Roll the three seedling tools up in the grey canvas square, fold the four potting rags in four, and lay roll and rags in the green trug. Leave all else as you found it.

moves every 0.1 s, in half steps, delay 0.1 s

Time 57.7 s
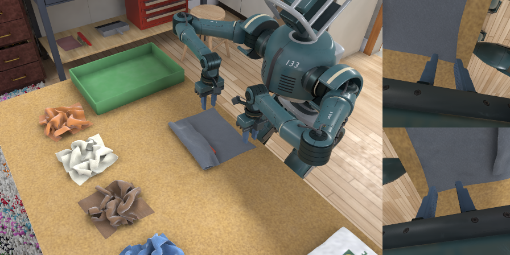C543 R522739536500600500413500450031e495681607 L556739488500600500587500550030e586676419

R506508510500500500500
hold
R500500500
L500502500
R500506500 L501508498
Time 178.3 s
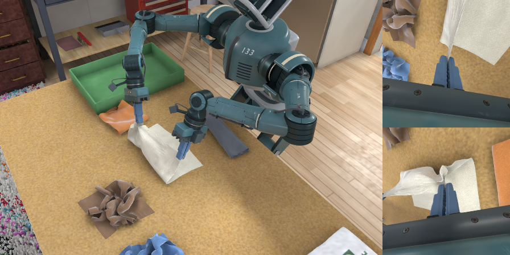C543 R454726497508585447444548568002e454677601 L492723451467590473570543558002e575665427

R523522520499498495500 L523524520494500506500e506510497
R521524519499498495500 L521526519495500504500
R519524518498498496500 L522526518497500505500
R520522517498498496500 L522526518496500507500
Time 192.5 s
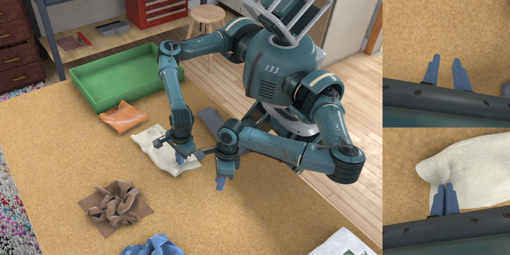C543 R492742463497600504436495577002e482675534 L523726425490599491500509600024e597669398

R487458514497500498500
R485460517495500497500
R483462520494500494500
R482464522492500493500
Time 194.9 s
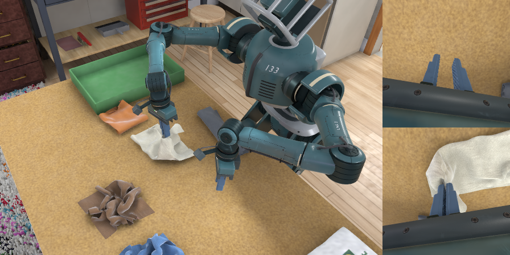C543 R481724476508599491436512576002e474668556 L523726425490599491500509600024e597669398

R523514472515502514500
R522516474515500514500
R520520474515500514500
R519526476515500514500
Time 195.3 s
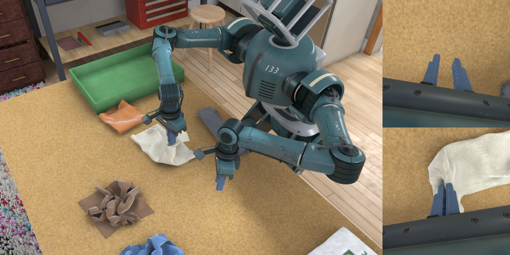C543 R485727471499600501436498577002e477667546 L523726425490599491500509600024e597669398

R520528477514500513500
R519532479514500513500
R517534480515500511500
R516536481516500512500
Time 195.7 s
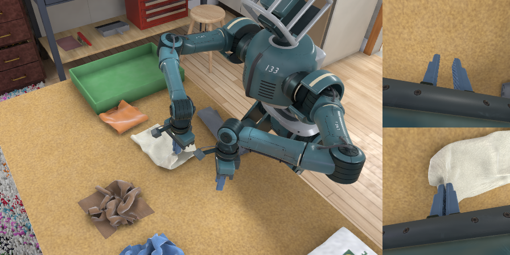C543 R490734465489598514437482576002e484669531 L523726425490599491500509600024e597669398

R514536485515500514500
R510536487515500514500
R509536489514500513500
R507524492509500508500
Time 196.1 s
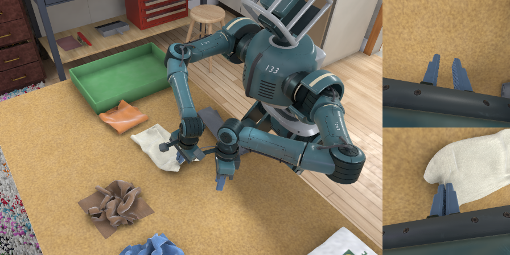C543 R492742462479595525440468573002e492673521 L523726425490599491500509600024e597669398

hold
hold
hold
hold
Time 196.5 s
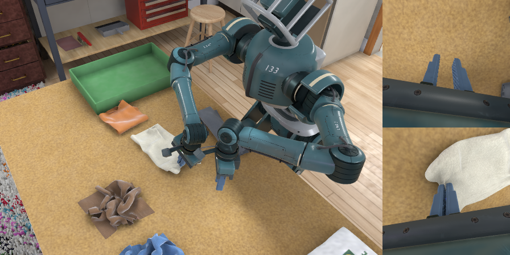C543 R493743462478594527440466572002e493674519 L523726425490599491500509600024e597669398

hold
R496486502489500491500
R494472506478500482500
R493466508472500477500
R493468508472500477500
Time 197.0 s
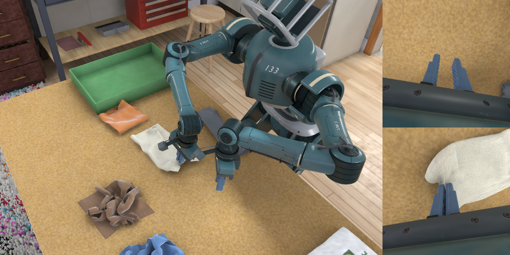C543 R492738463488598514437482576002e486671528 L523726425489599491500509600024e597669398

R492472509474500478500
R491476511475500479500
R490478513474500478500
R487478514474500478500
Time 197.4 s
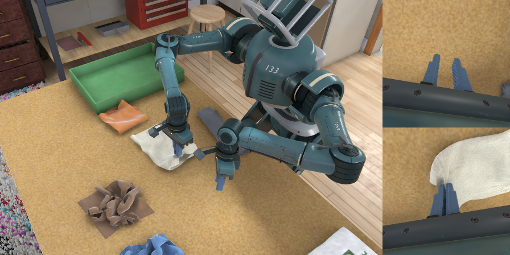C543 R490733465503600496436505577002e479671539 L523726425489599491500509600024e597669398

R485480517474500478500
R484480519474500478500
R482482519474500478500
R481484521474500478500
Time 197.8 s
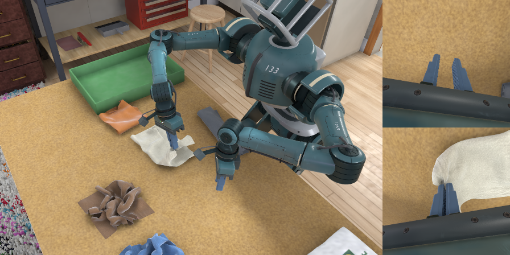C543 R486728469521594474440534573002e472677559 L523726425489599491500509600024e597669398

R479486525474500478500
R479488525475500479500
R488494516486498487500
hold
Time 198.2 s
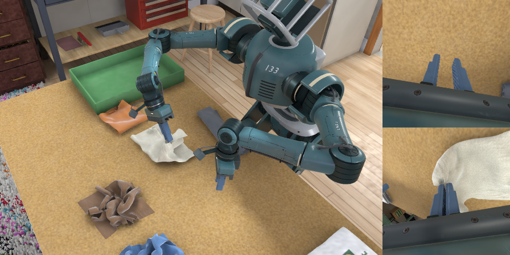C543 R482726474533585460446552566003e471682570 L522726425490599491500509600024e597669398

R501500498500500500500
hold
hold
hold
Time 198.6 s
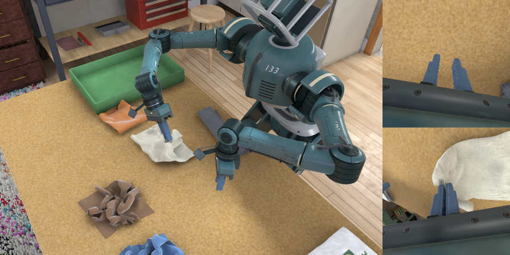C543 R482725474534585459446553565003e471683571 L523726425490599491500509600024e597669398

hold
hold
hold
hold
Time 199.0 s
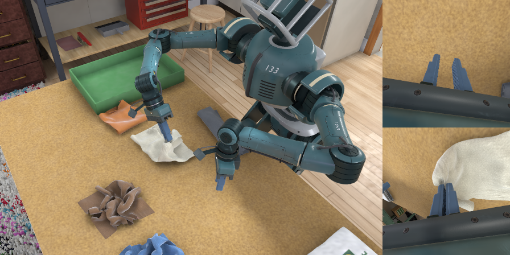C543 R482726474534585459446553565003e471683571 L523726425490599491500509600024e597669398

hold
hold
hold
hold
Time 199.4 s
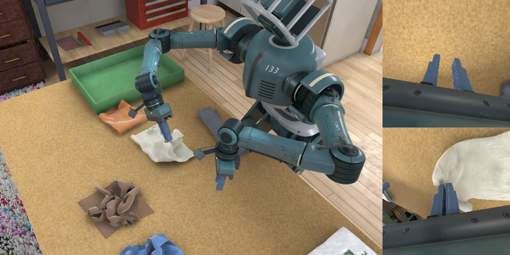C543 R482725474534585459446553565003e471683571 L523726425490599491500509600024e597669398

L501500510501486505496
L501502519504472509500
L500502523505468512500
L500502523505468512496
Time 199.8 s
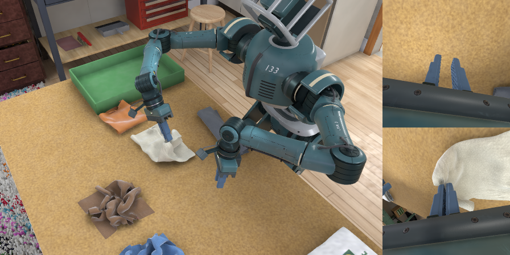C543 R482725474534585459446553565003e471683571 L523727428485598491484507598020e598669398

L499502522505468512500
L498504524505468512496
L497504526505468512500
L497504526505468512497
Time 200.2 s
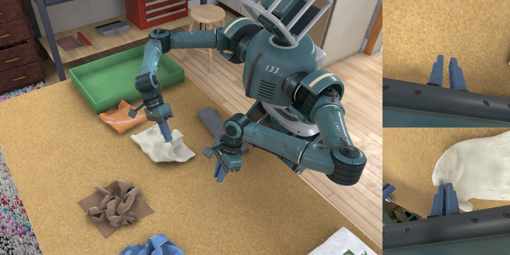C543 R482726474534585459446553565003e471683571 L522727433479597490463502593012e598670398

L495504525505468512500
L494504526505470512497e487494502
L494504526505470512500
L494504526505468512500
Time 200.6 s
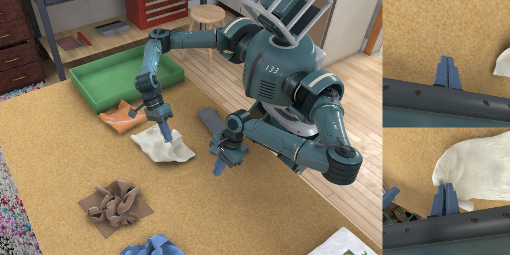C543 R482725474534585459446553565003e471683571 L521728438473595488442494581000e596670398

L493506528505468512500
L491506527505468512500
L491504527505468512500
L491504527505468512500
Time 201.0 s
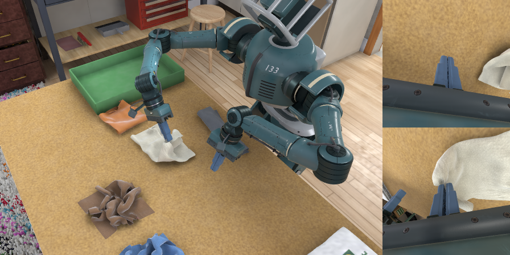C543 R482726474534585459446553565003e471683571 L519729445467593483424484563000e589670399

L489506526505468512500
L489506526506468513500
L488506528508470514500
L486506531512472516500
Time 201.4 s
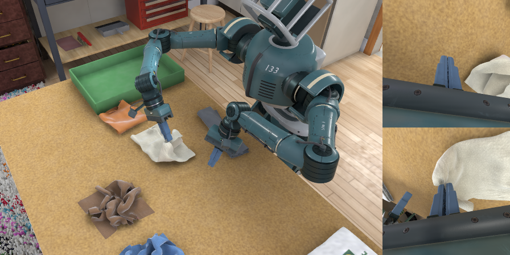C543 R482726474534585459446553565003e471683571 L517730450463591480414475545000e583671401

L486506531512472516500e468508511
L485506533511472518500e466506510
L484506532512472519500
L483508534513472517500
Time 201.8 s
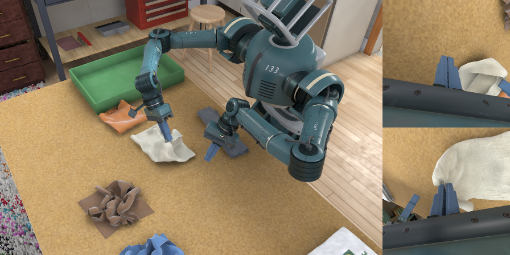C543 R482725474534585459446553565003e471683571 L513732458455587479411459520000e574674404

L482508536513474517500
L482510536512474516500
L482510536512474516500
L478508538511476518500e462586529
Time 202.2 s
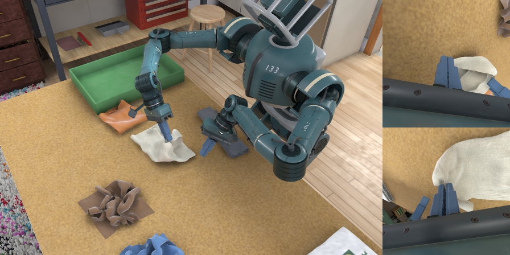C543 R482726474534585459446553565003e471683571 L509734466449583477415447498000e564679409

L475510539511476518500e472640537
L475514539512474516500e479650552
L468514544511478513500e477620563
L457516549509482512500e471588569
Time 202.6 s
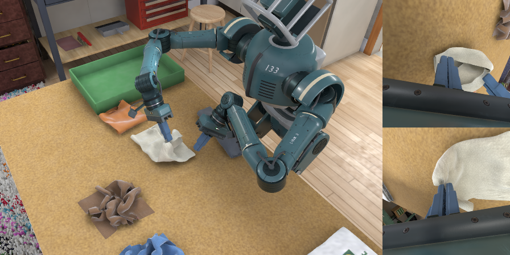C543 R482725474534585459446553565003e471683571 L505736474445579475423440480000e560702416

L452520542507486511500e476562560
L457522530507488508500e489548547
L464522514506492506500e498528527
L470522499
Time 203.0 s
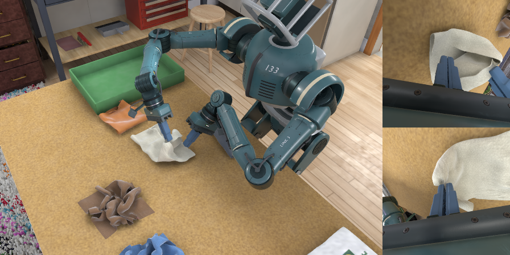C543 R482725474534585459446553565003e471683571 L495740482442577473430436468000e555718429

L474522489
L476520486
L483514490
hold
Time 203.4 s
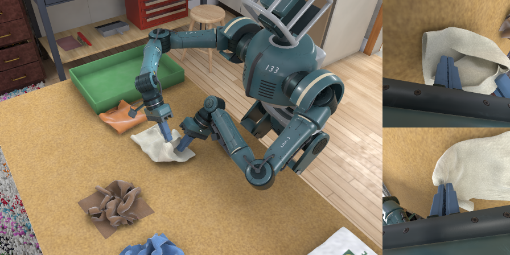C543 R482726474534585459446553565003e471682571 L490745480442577473430436468000e556719429

hold
hold
L501500487
L501500475
L504498473
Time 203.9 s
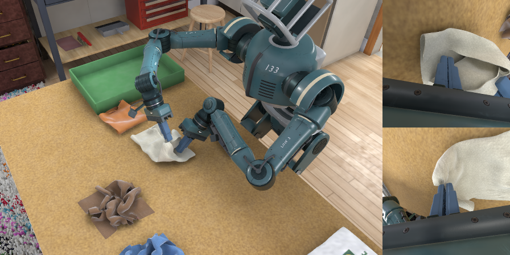C543 R482726474534585459446553565003e471682571 L489745478442577473430436468000e557719428

L511498474
L512498475
R501502498 L515498474
R502502497 L515500474
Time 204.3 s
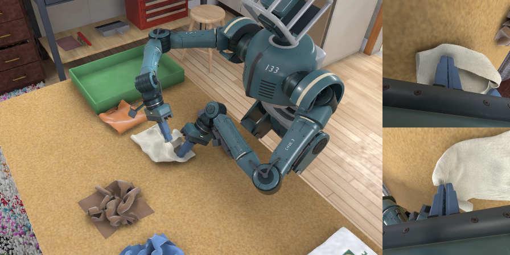C543 R482725474534585459446553565003e471682571 L491745473442577473430436468000e561719424

R503502495 L517500475
R503502495 L517500475498500499500
R504504493502500501500 L517500475498498496500
R505506491 L519502476497498494500
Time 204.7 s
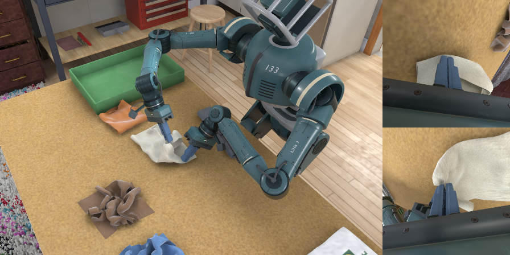C543 R483726473534585459446553565003e471683570 L495745467442577473430436468000e566718419

R508508491503500502500 L519502476497498494500
R509508489 L519500476498498496500e515490483
R509508489502500504500 L519500476498498496500
R508508491502500504500 L519500476
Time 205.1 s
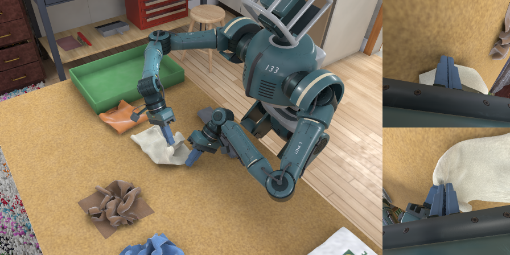C543 R485728470533586461445551566003e471683567 L499745461446578470428438468000e570716415

R509508489504500505500 L518500478
R507510488505500503500 L519502479
R507510488505500503500 L519502479
R509512489504500505500 L520500477
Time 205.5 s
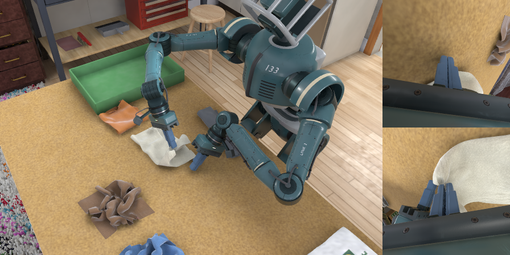C543 R486729468530588464444547568003e471682564 L503745457446579470428438468000e575716412

R508510491 L519500479
R506506494502500501500 L510500487
L502500497
hold
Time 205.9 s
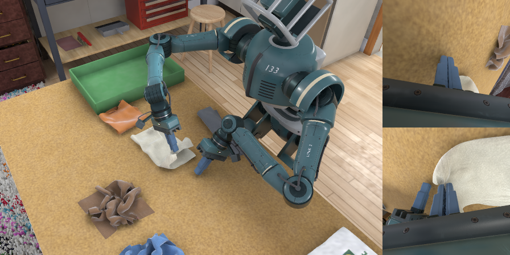C543 R488732466528590466443544569003e472682560 L506745453446579470428438468000e580715409

hold
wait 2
L505484531501500498500
L509470563501500494500e439500529
L501472574
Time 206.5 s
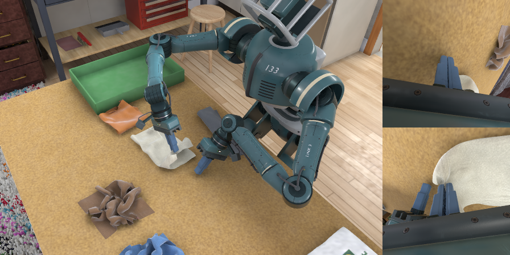C543 R488732466528590466443544569003e472682560 L507744455447579470427439468000e578715411

L487488569502500497500
L477498568
L472502564500500500500
L471506546
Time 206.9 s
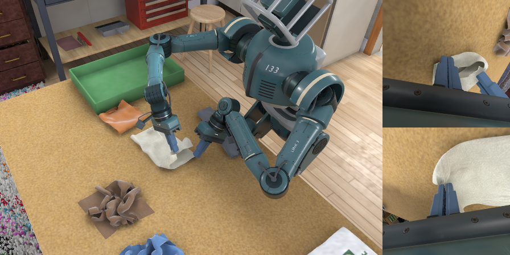C543 R488732466528590466443544569003e472682560 L504740473449581471426442467000e560718424

L473512526
L476516509
L478518501
L488518497
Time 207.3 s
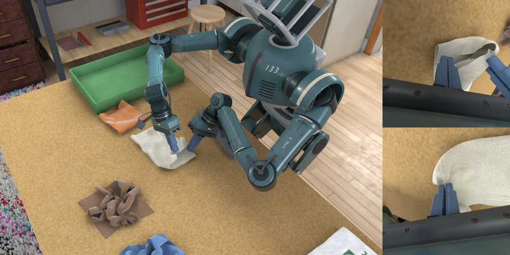C543 R488731466528590466443544569003e472682560 L498743477449581471426441467000e557718428

L495516497
L499510497
hold
hold
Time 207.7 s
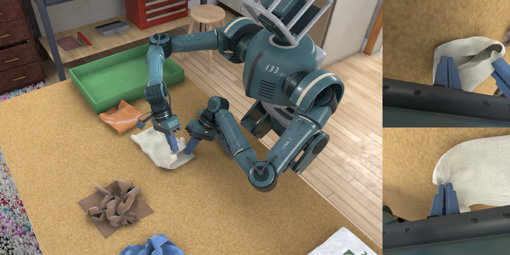C543 R488731466528590466443544569003e472682560 L497745477449581471426441467000e558719427

L504502493
L507502488
L509502484
L511502485
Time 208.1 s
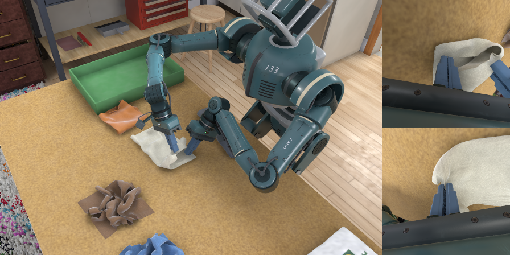C543 R488731466528590466443544569003e472682560 L498745476449581471426441468000e559719426

L512502484e512494484
L511502485
L509502484
L511502485
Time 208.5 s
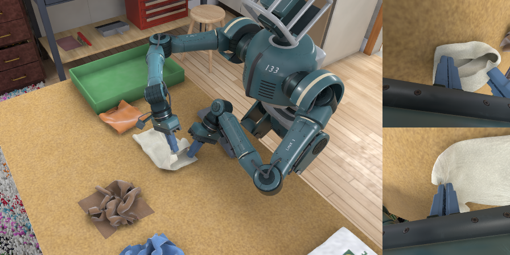C543 R488732466528590466443544569003e472682560 L500745473448581471426441467000e561718423

L508502491
hold
hold
L501500498498502499532
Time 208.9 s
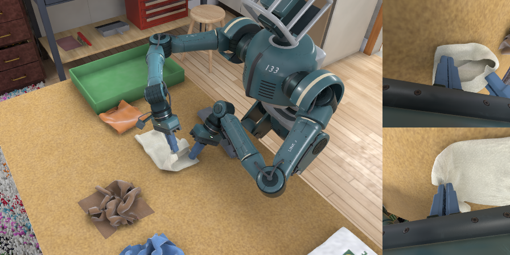C543 R488731466528590466443544569003e472682560 L501745471449581471426441468000e563718422

R495496504497504498500 L507486500490510497500
R490492508492506493500 L515474502482522494500
R489490510491504492500 L515474502480528495500
R493492508492504493500 L510484499481526493500
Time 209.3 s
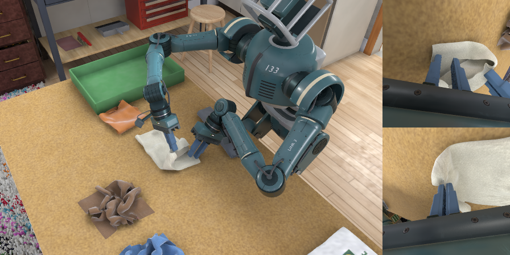C543 R487731467529588463445547569003e472683563 L503742471447580470423441478024e562716421

R494494506495504497500 L507492500479526492500
R493494508495502497500 L507494500479528492500
R494494506495502497500 L507496500481528493500
R494496506498502496500 L507498500481526493500
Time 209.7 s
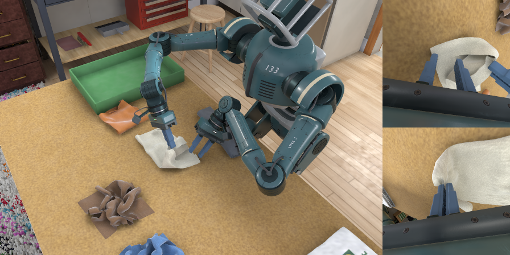C543 R485729469532585458449553567003e471684568 L505740471445577469418444507032e561710418

R494496506498502496500 L504498500481526493500e493470492
R495496504495502497500 L504498500480528491500e490458489
R498498503495502497500 L504498500480528491500e490452489
R498498503497504498500 L503498499481526493500
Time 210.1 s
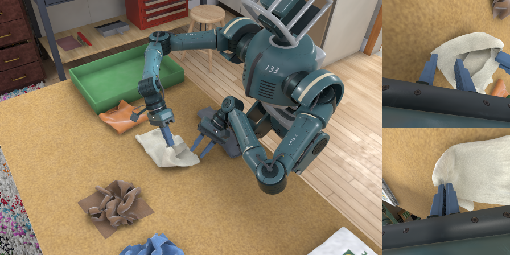C543 R484728470533583455451556567003e471685570 L506739471443576469418450529032e560704416

R497496501497504498500 L502498501481526493500
R500498500497502498500 L502500501482526492500e496476495
L500500500480526491500e490456494
R500500500498500499500 L498500499477524491500e483452502
